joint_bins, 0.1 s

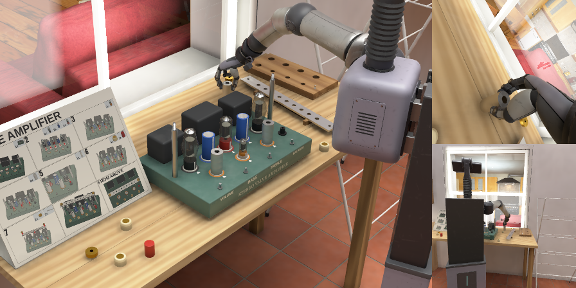R joints 102 28 -22 52 71 -34 -84, 589 -454 52, 0 0 -100, 100 1 0, 26, tips 13 19 104, 20 57 105, 5 57 105, -8 34 51. Torso joints 816. Base. Camera -132 1366 1080, 32 -78 -54, -92 -39 2

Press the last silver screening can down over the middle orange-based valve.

136 127 128 137 127 129 121 35 128 128 128 128 128 128 128 128 128 128 128 127 128 128 128 128
